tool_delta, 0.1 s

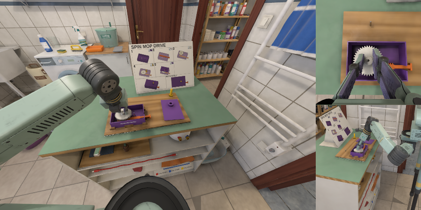R -167 349 348, -9 90 43, 98 1 19, 20. Camera 425, 0 68 74, 100 0 0

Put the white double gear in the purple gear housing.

R498500504500500500481
